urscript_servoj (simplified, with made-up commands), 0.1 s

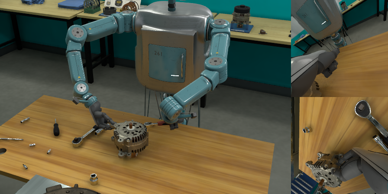R joints 97 36 -132 79 4 30 -110, 562 -98 128, 20 98 0, 1 0 -100, 1, tips 23 36 124, 23 55 125, 4 48 121. L joints 85 15 -94 45 112 -99 -119, 503 169 98, -2 15 -99, 88 47 5, 0, tips 54 -100 78, 24 -43 56, 5 -40 53. Torso joints 288. Base. Camera 1671 512 958, -81 -33 -48, -38 93 -1
right: servoj([1.6974, 0.6237, -2.2976, 1.3751, 0.0733, 0.5193, -1.9275])
right: rq_move(252)
right: set_thumb([0.023, 0.036, 0.124])
right: set_index([0.023, 0.055, 0.125])
right: set_middle([0.004, 0.048, 0.121])
left: servoj([1.4799, 0.2600, -1.6456, 0.7807, 1.9474, -1.7363, -2.0787])
left: rq_move(255)
left: set_thumb([0.054, -0.100, 0.078])
left: set_index([0.024, -0.043, 0.056])
left: set_middle([0.005, -0.040, 0.053])
set_torso([0.288])
set_base([0.000, 0.000, 0.0000])

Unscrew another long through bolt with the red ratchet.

right: servoj([1.6908, 0.6189, -2.2896, 1.3700, 0.0766, 0.5261, -1.9307])
right: rq_move(255)
right: set_thumb([0.027, 0.066, 0.109])
right: set_index([0.019, 0.035, 0.116])
right: set_middle([0.004, 0.048, 0.120])
left: servoj([1.4618, 0.3549, -1.6168, 0.9777, 1.9708, -1.6342, -1.8402])
left: set_index([0.023, -0.048, 0.055])
left: set_middle([0.005, -0.046, 0.052])
